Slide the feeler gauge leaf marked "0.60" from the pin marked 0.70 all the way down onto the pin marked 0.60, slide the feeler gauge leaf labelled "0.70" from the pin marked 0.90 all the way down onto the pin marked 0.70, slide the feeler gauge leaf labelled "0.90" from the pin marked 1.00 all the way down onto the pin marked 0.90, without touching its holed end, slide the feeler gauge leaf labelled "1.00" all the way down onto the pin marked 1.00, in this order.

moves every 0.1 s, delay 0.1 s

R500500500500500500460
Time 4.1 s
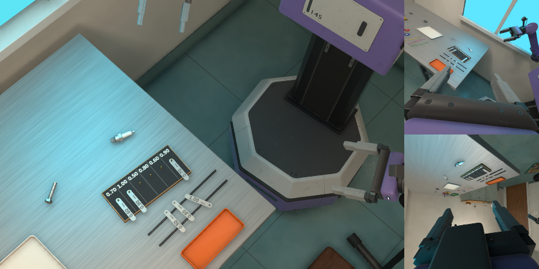C564 R497848490486552416598518495094e534863602 L597834394416542533531487594094e714820419

R499501498500501499460
R498502494500503496460
R497504486501506492461
R495505477501509488500
R492508466502514482500
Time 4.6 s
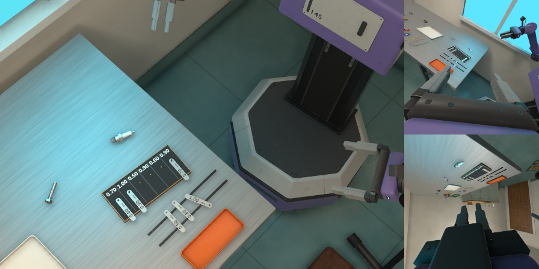C564 R497848488486553416599514492020e532862601 L597834394416542533531487594094e714820419

R489511456502519476500
R486514446502525471500
R484517438502529467500
R483518434502532466500
R482519432502534465500
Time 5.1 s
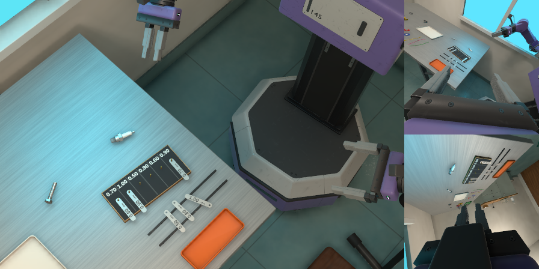C564 R492853471484559421593483468019e514847592 L597834394416542533531487594094e714820419

R481519432501536466500
R481518432500537467500e479414419
R482518430499538468500
R484518429498538468500
R485518428497539469500
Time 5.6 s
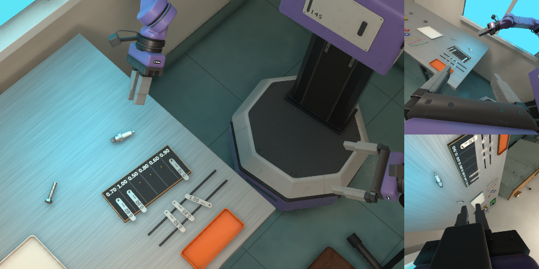C564 R482861442477570432546446429019e500811566 L597834394416542533531487594094e714819419

R486518428497539470500
R487518431496539472500
R488517434496537475500
R488515440496535478500
R489514446496532481500
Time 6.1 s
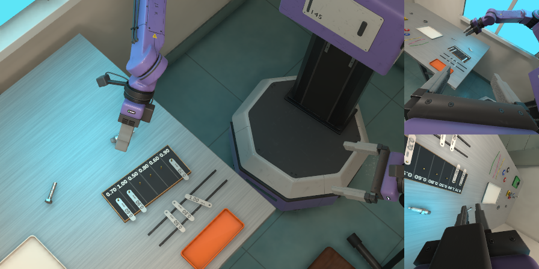C564 R475868416472577442484437424019e500806532 L597834394416542533531487594094e715820419

R490512454496528483500
R492511460496525486500
R493508468497520489500
R495507474497516491500
R496505481498512493500
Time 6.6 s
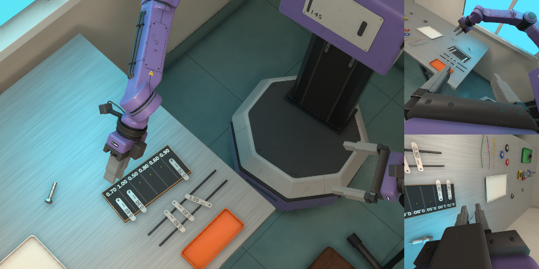C564 R471872399469580448447441439019e507813509 L597834394416542533531487594094e715819419

R497504486498510495500
R498502490
hold
hold
R500500499500501500500
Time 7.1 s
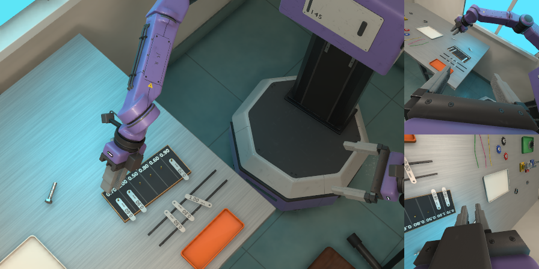C564 R470874394468581450438443447019e512817501 L597834394416542533531487594094e714819419

R500500500
hold
hold
R500502500e500502500 L500502500e500503500
R500508500e500508500 L500508500e500509500
R500517500e500516500 L500517500e500517500
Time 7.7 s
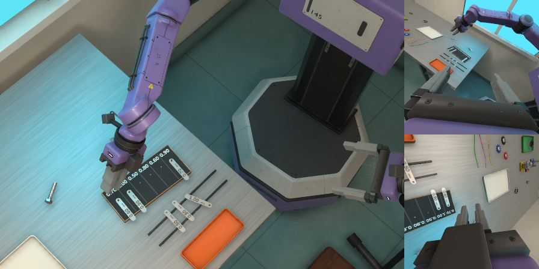C564 R470874394468581450437443447019e512817501 L597834394416542533531487594094e715820419

R500527500e500524500 L500527500e500523500
R500531500e500527500 L500530500e500527500
R500531500e500528500 L500531500e500527500
R500528500e500527500 L500528501e500527500
R500526501e500526500 L500526501e500526500
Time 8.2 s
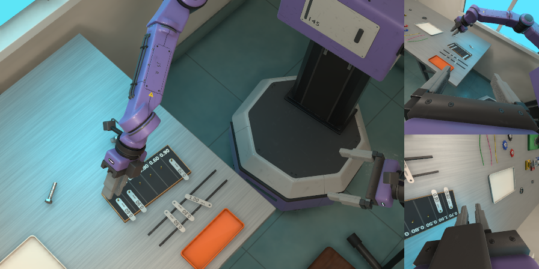C564 R470884394468581450437443447019e512825500 L597845394416542533531487594094e715828419

R500526501e500527501 L500526501e500527500
R500527500e500529501 L500527500e500529500
R499525500e500528501 L500526500e500529500
R499519500e500523500 L500519500e499524500
hold
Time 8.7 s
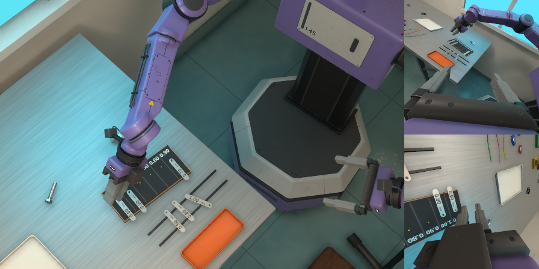C564 R470894394468581450437443447019e512836501 L597854394416542533531487594094e715839419

hold
hold
hold
hold
R499505498
R497509497
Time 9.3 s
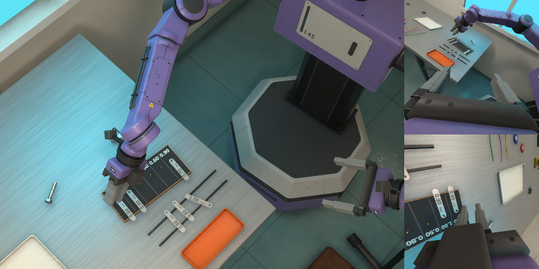C564 R469896394468581450437443447019e512840501 L597857394416542533531487594094e714842419

R494516494
R491521493
R491523492
R491521492
R495516495
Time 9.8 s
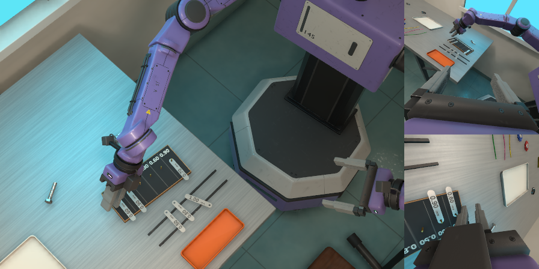C564 R467902392468581451437443447019e514845497 L597857394416542533531487594094e715842419

R498511499
R503506503
R506503507
R510502509
R511502510
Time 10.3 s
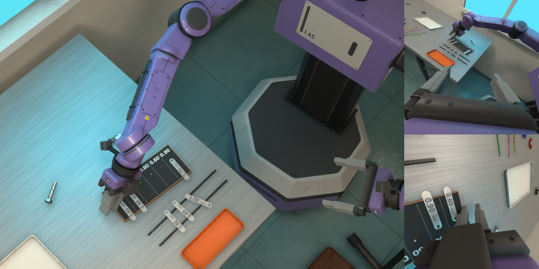C564 R466906391468581450437443447019e515848496 L597857394416542533531487594094e715842419

R512502511
R512502511
R512502511
R511502511
R510502510
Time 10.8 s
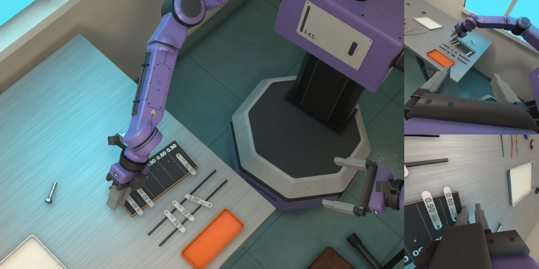C564 R471906395467580450438442447019e511843501 L597857394416542533531487594094e715842419

R509502508
hold
R503502503
hold
hold
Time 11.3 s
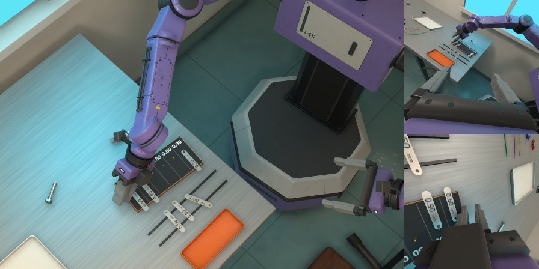C564 R474906398468580450438442447019e509840504 L597857394416542533531487594094e715842419

hold
R501502502
R502502502
R503502503
hold
R502502502
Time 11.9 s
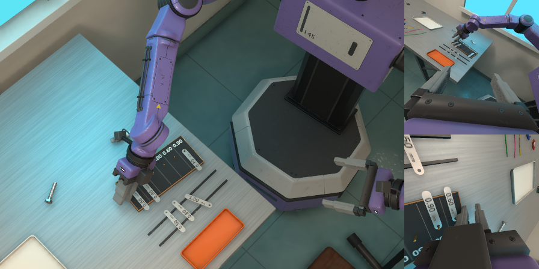C564 R475906398468580450437442447019e509840505 L597857394416542533531487594094e715842419

hold
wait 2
R501497501
R502491502
R503482502
R504474502500499499500
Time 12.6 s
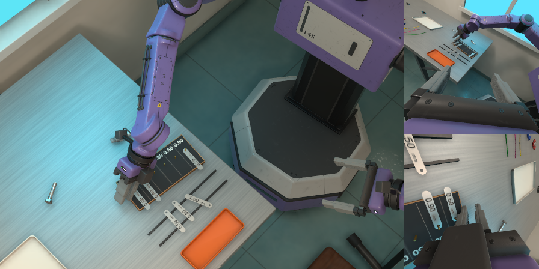C564 R475906399468581450437442447019e508839506 L597857394416542533531487594094e715842419

R508474501501499497500
R512480499503499494500
R520489495506499490500
R527497492509499486500
R534502490511498482500
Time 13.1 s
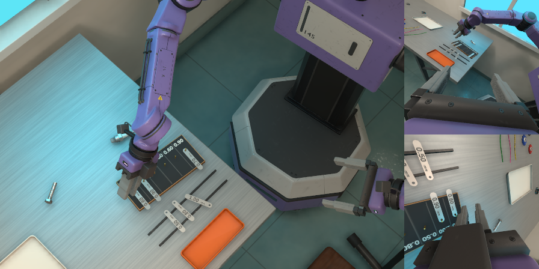C564 R479897399473583452435447445019e509835506 L597857394416542533531487594094e715842419

R537504489512498481500
R536506489511498481500
R531508490509498484500
R523511492507499488500
R514514495504499492500 L500500500
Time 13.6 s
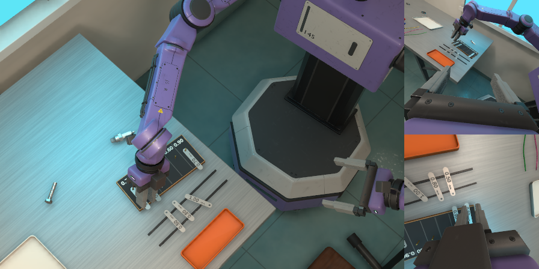C564 R491899394495593464426472438019e517841495 L597857394416542533531487594094e715842419

R506513497
R501511498
R500507499
R499504499
hold
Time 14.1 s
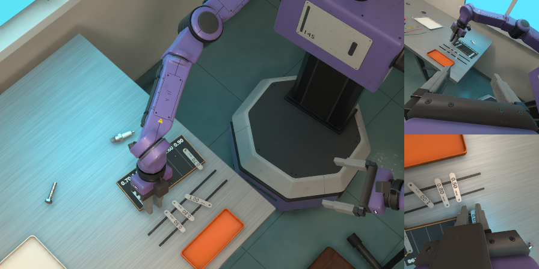C564 R495904393502594467425479437019e522846490 L597857394416542533531487594094e715842419

hold
R500500500
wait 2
R499503500
R499506500501501500500
R498511499
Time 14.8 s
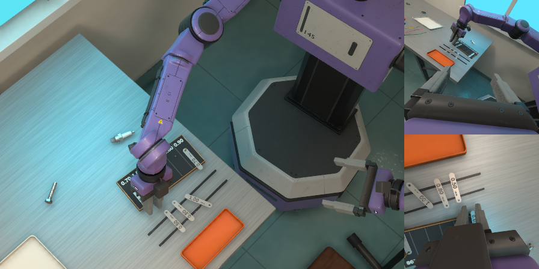C564 R495904392502594467425479437019e522846489 L597857394416542533531487594094e715842419

R498513499
R498512498500501500500
R498509499
R498506500
R499503501
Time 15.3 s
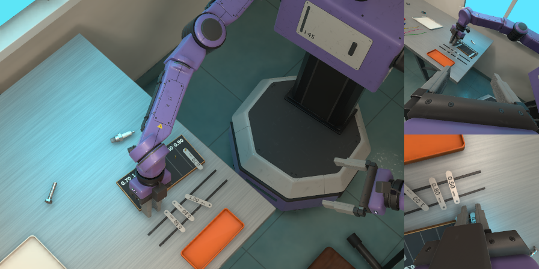C564 R494908392501595468424480438019e524850487 L597857394416542533531487594094e715842419

R498501502
hold
hold
hold
hold
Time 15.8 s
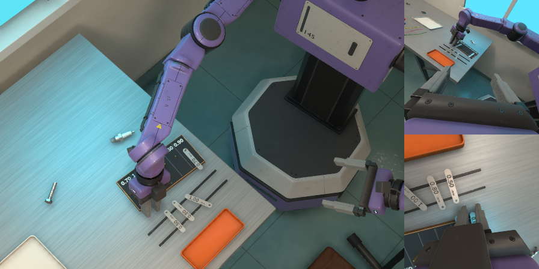C564 R493909392501595468424480438019e523850488 L597857394416542533531487594094e714842419

R500499500500500500493
hold
R500500500500500500496
hold
R500500501500500500496
hold
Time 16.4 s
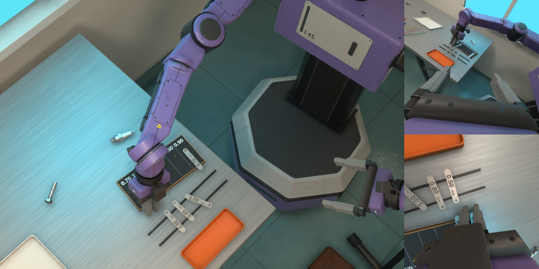C564 R493909392501595468424480438012e523850488 L597857394416542533531487594094e715842419

hold
R500500500
hold
hold
hold
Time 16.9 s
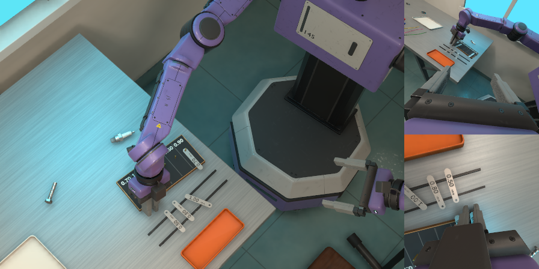C564 R493909393501595468424480438012e523850488 L597857394416542533531487594094e714842419

R500496500
R500491500
R500486500
R500484501
R503486504
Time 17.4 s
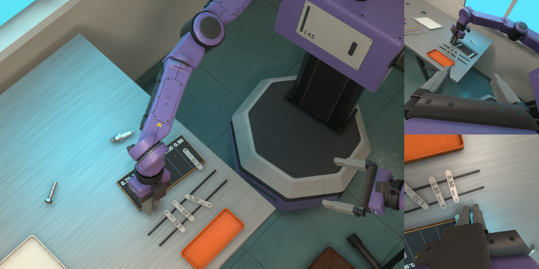C564 R493907392501595468424480438012e523849488 L597857394416542533531487594094e714842419

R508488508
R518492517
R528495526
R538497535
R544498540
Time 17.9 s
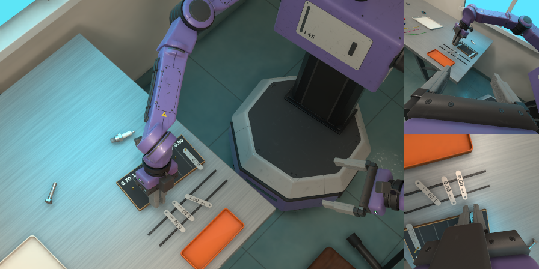C564 R499903397501594467424479438012e516841495 L597857394416542533531487594094e714842419

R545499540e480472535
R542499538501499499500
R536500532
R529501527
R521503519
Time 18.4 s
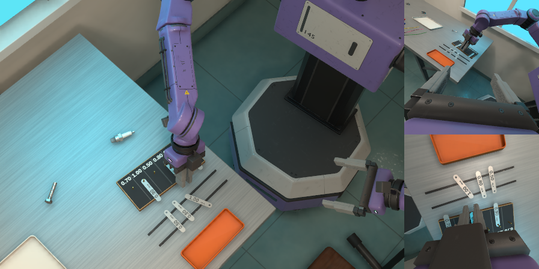C564 R515902411501594467425479438012e508831510 L597857394416542533531487594094e714842419

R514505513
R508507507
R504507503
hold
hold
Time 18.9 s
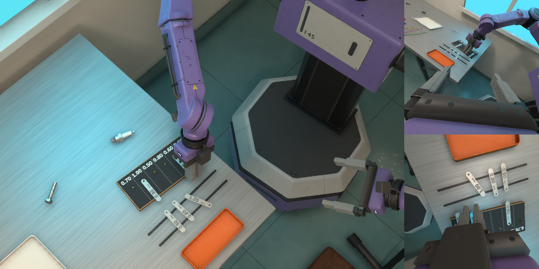C564 R520904415502595468425480437012e507829513 L597857394416542533531487594094e714842419

hold
hold
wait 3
R500499500
R500497500501500501500
R500498500502501503500
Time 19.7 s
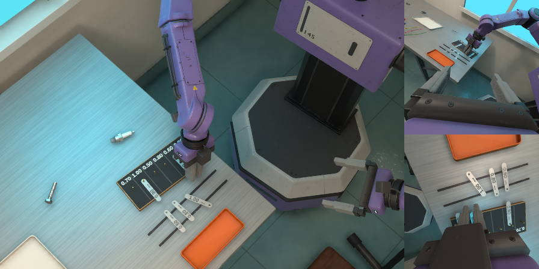C564 R520905415502595468425480437012e507830512 L597857394416542533531487594094e715842419

R500499500504502506500
R500502500
R500504500503502504500
hold
hold
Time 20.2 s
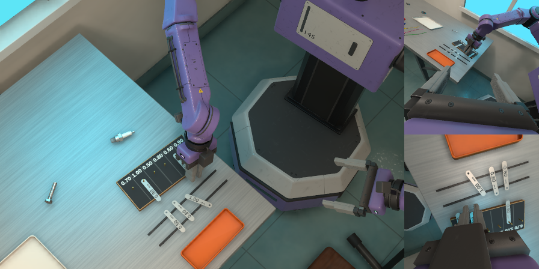C564 R520905415496596472425479438012e509828510 L597857394416542533531487594094e715842419

hold
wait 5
R500501500
R499502501
R499503501
R500504501
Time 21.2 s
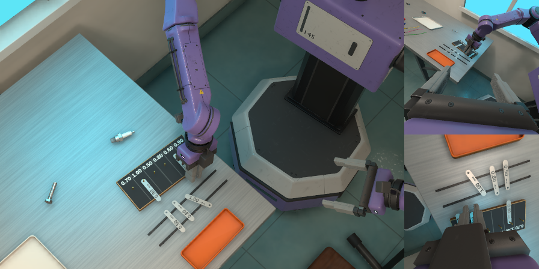C564 R520906415495596472424479438012e510828509 L597857394416542533531487594094e714842419

R500504500
R500504500
hold
R500502500
hold
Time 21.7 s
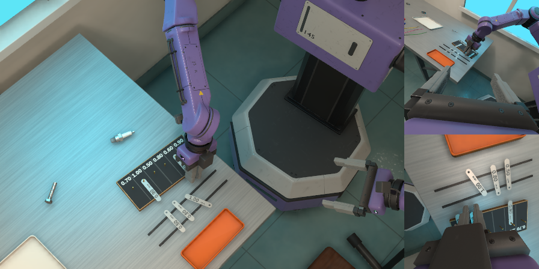C564 R520907415495596472424479438012e509829509 L597857394416542533531487594094e715842419

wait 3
R500501500
R500502500
R500503500
R500504500
R500504500
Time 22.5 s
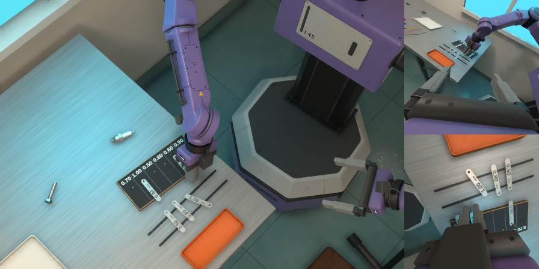C564 R520908415495596472424479438012e509829509 L597857394416542533531487594094e714842419

R500504500
R500503501
hold
hold
R500501500
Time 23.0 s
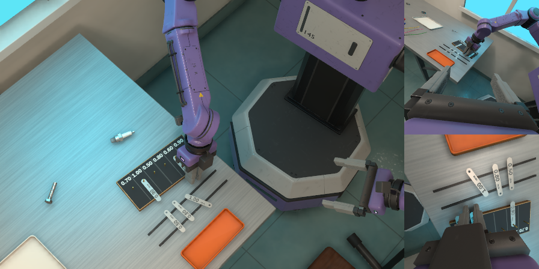C564 R520909415495596472424479438012e509830509 L597857394416542533531487594094e715842419

hold
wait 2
R500500500500500500510
R500500500500500500508
hold
hold
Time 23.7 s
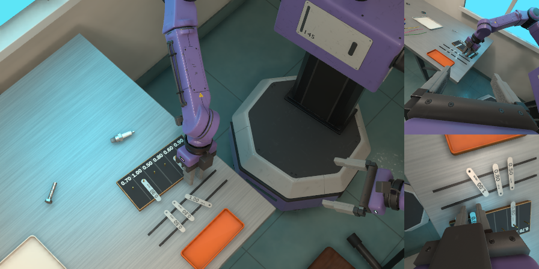C564 R520909415495596472424479438020e509830509 L597857394416542533531487594094e714842419

R500499500
R501495500
R504491500
R507487502500500499500
R511486505500499497500
R514486510500498494500
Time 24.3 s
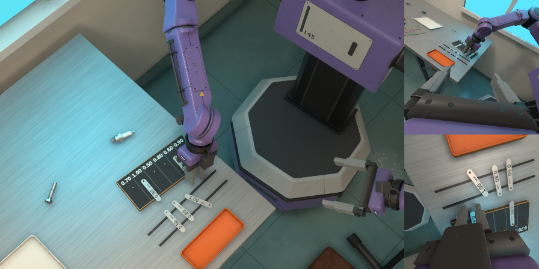C564 R521907415496596472424479438020e510829509 L597857394416542533531487594094e714842419

R516488515499498493500
R515492516500498492500
R513496514500499493500
R508500509500499495500
R505503505
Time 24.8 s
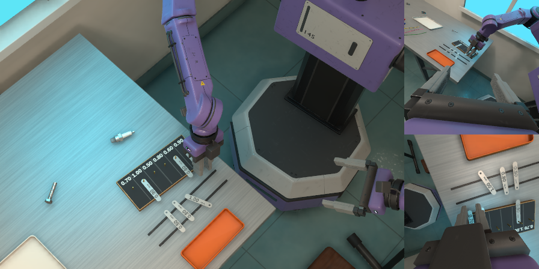C564 R527903420504596472424484437020e507828514 L597857394416542533531487594094e714842419

hold
hold
R500501500
hold
hold
hold
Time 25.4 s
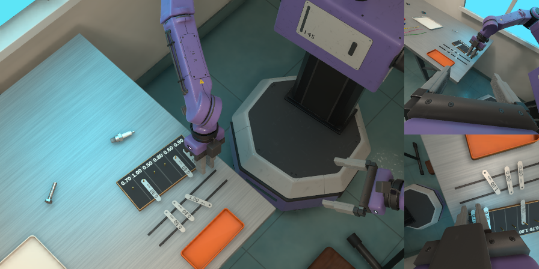C564 R528904421507596471424486436020e506828515 L597857394416542533531487594094e714842419

hold
R499503500
R499507499500501500500
R498511498
R498513498
R498511498
R499509499
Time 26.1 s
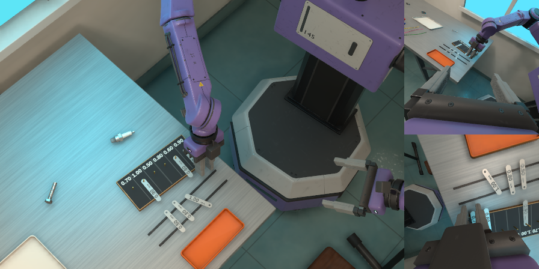C564 R527907420506596472424486437020e506830514 L597857394416542533531487594094e715842419

R498505501
R498503502
hold
R498500502
hold
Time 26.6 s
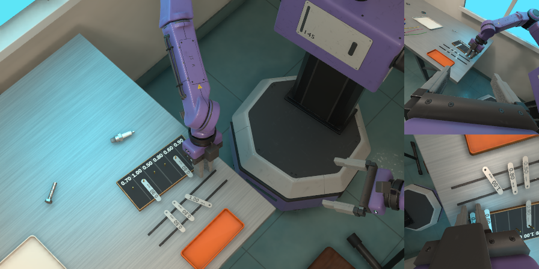C564 R527909420506596471424486437020e506831514 L597857394416542533531487594094e715842419

hold
hold
R500500500500500500493
hold
hold
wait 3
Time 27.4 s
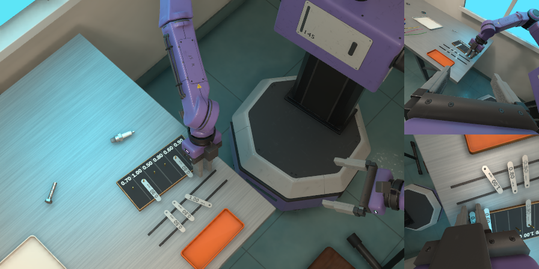C564 R526909421506596471424486437013e506831514 L597857394416542533531487594094e714842419

R500500500500500500495
hold
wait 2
R500496500
R500491500
R500486500
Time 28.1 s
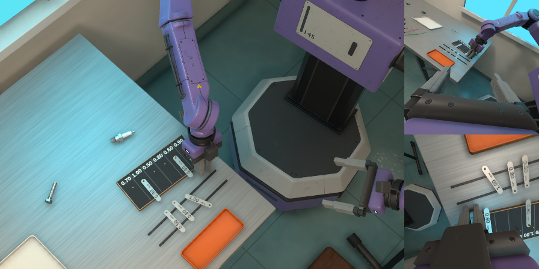C564 R526909421506596471424486437012e506831514 L597857394416542533531487594094e714842419

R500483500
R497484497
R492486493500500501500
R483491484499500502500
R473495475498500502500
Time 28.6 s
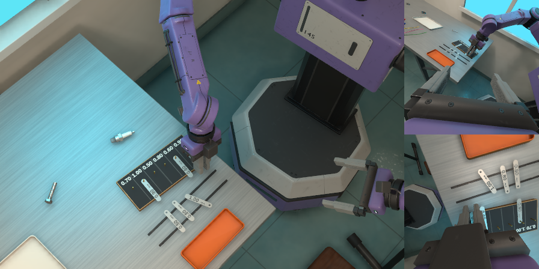C564 R526903420506596471424486437012e506829515 L597857394416542533531487594094e714842419

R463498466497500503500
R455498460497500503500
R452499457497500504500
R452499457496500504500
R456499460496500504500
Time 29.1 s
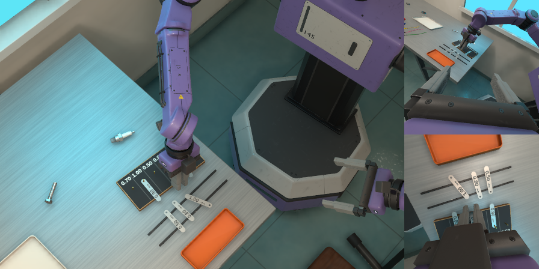C564 R509902406503595469425482437012e509833507 L597857394416542533531487594094e715842419

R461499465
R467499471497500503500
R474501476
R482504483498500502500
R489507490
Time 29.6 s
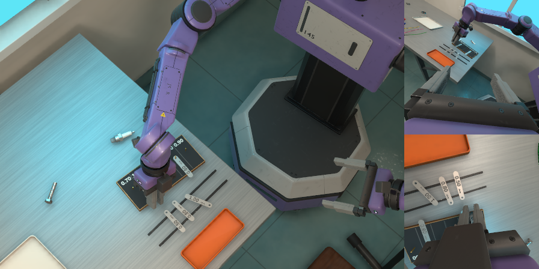C564 R495902394500594466425477437012e517841494 L597857394416542533531487594094e715842419

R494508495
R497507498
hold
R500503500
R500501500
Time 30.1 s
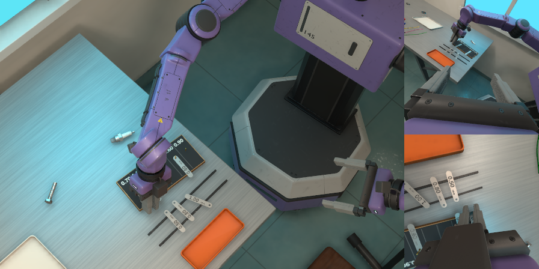C564 R493905392499594465426476438012e520845491 L597857394416542533531487594094e715842419

hold
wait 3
R500499500498499498500
R500498501496498496500
R500498501494497494500
R500497501493497493500
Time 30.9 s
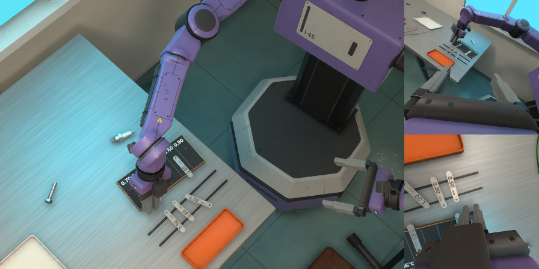C564 R493905392500593464426476438012e519846492 L597857394416542533531487594094e715842419

R500497501492497493500
R500497501492497493500
R500500501494498495500
R500502501
hold
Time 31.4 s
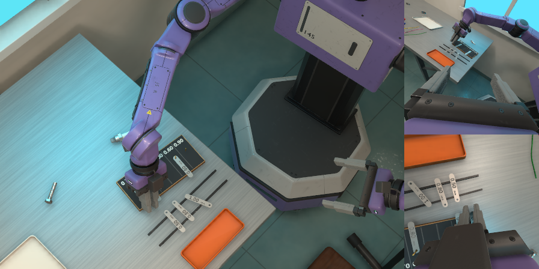C564 R493904393509589455426476437012e514846497 L597857394416542533531487594094e714842419

R500501500499500499500
hold
hold
hold
hold
